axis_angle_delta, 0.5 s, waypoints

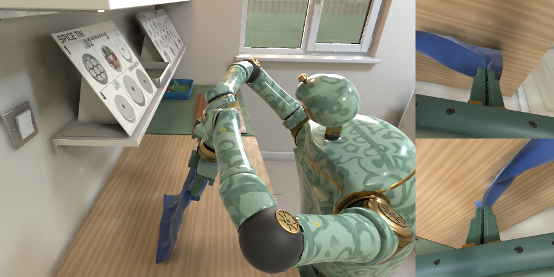R 526 -104 219, 28 -14 -95, 47 88 1, 2. L 526 98 217, 32 -1 -95, 0 100 -1, 2. Base. Camera 480 656 676, 3 -88 -47, -100 -4 2

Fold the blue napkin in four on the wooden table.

right position: -5.7 0.0 6.8; rotation: 0.44 0.89 0.05 2.1; gripper: 0.1
left position: -5.6 0.0 6.9; rotation: 0.19 0.98 0.02 2.1; gripper: 0.2
base: 0.0 0.0 0.0
